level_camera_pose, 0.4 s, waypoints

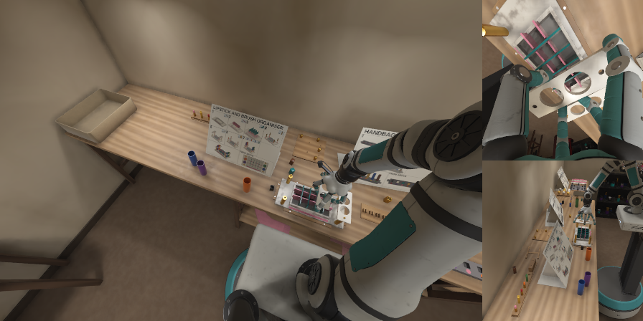R 381 731 309, 0 100 0, 93 0 -37, 56, tips 0 -40 146, 93 -30 143, 21 29 146, -19 27 146, -89 -29 145. Base. Camera 1676, 0 83 55, 100 0 0
R595683327500600500593500463056t500500500i500500500m500500500r500500500l500500500 B500500500

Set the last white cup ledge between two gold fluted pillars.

R561683340501600501595500468042t500511496i496501502m499491498r503492498
